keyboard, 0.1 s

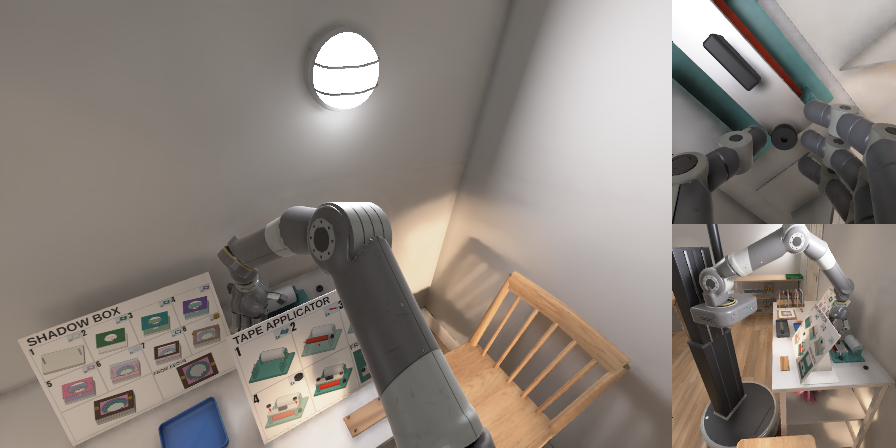R -228 841 556, 1 100 0, -28 0 -96, 32, tips 0 -29 176, 30 26 178, 0 26 178, -30 26 178. Base. Camera 937, 0 64 77, 100 0 0

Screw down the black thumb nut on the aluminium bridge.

> x13 index 0 -4 0 middle 0 -4 0 ring 0 -5 0
